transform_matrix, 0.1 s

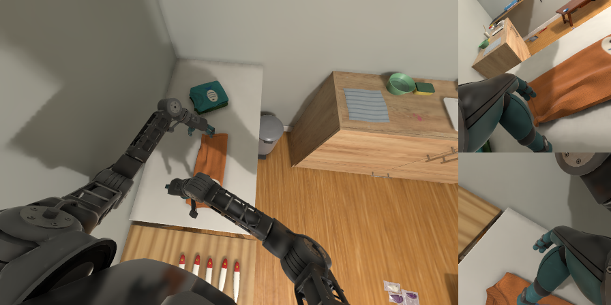R 204 242 90, -1 -3 -100, -25 97 -3, 89, tips 15 -4 125, 23 98 126, 6 101 126, -10 40 66. L 488 337 56, -4 3 -100, -47 88 5, 89, tips 15 4 124, 24 -98 126, 6 -101 125, -10 -40 66. Base. Camera 209 26 834, 31 17 -93, 47 -88 0
right matrix: -0.969 -0.247 -0.012 0.204 -0.247 0.969 -0.031 0.242 0.019 -0.028 -0.999 0.090; gripper: 0.089; thumb: 0.015 -0.004 0.125; index: 0.023 0.098 0.126; middle: 0.006 0.101 0.126; ring: -0.010 0.040 0.066
left matrix: -0.882 -0.470 -0.044 0.488 -0.471 0.881 0.035 0.337 0.023 0.052 -0.998 0.056; gripper: 0.089; thumb: 0.015 0.004 0.124; index: 0.024 -0.098 0.126; middle: 0.006 -0.101 0.125; ring: -0.010 -0.040 0.066
base: 0.000 0.000 0.000

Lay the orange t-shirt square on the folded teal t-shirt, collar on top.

right matrix: -0.989 -0.145 -0.026 0.219 -0.144 0.989 -0.026 0.234 0.030 -0.022 -0.999 0.090; gripper: 0.085; thumb: 0.015 0.001 0.126; index: 0.023 0.096 0.126; middle: 0.006 0.098 0.126; ring: -0.010 0.040 0.065
left matrix: -0.842 -0.537 -0.046 0.484 -0.538 0.843 0.012 0.329 0.032 0.034 -0.999 0.062; gripper: 0.086; thumb: 0.015 0.004 0.125; index: 0.024 -0.098 0.125; middle: 0.006 -0.098 0.125
